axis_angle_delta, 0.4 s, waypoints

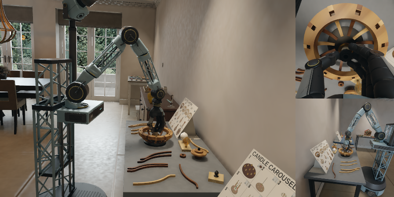R 582 203 104, 0 0 -100, 69 72 0, 34, tips 0 -26 175, 30 18 176, 0 31 179, -30 19 176. Base. Camera 654 -1475 674, -8 98 -20, 99 10 5

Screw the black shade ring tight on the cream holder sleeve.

position: 0.2 0.2 0.0; rotation: 0.00 0.00 -1.00 50.6; gripper: 2.0; thumb: 0.0 1.2 -0.4; index: 0.0 0.0 0.0; middle: 0.0 -1.3 -0.4; ring: 0.0 0.1 0.0
base: 0.0 0.0 0.0
